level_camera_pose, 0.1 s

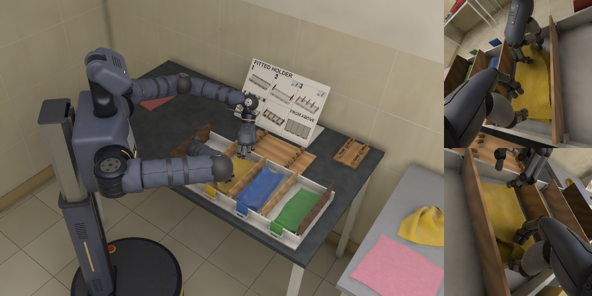R 23 1313 1296, 1 100 0, 99 -1 16, 33, tips 15 23 124, 23 72 125, 6 71 125, -10 40 64, -21 40 58. L 117 1264 1417, 0 100 3, 12 -3 99, 28, tips 15 -25 124, 24 -68 125, 6 -68 125, -10 -40 66, -21 -39 60. Base. Camera 1336, 2 66 75, 100 -2 0
R506828574501600500599499516033t500500500i500500500m500500500r500500500l500500500 L529816604500600503512497599028t500500500i500500500m500500500r500500500l500500500 B500500500

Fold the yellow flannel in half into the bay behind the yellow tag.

R506826574501600500599499516036t500496500i500502500m500503500r500500501 Lr500500499
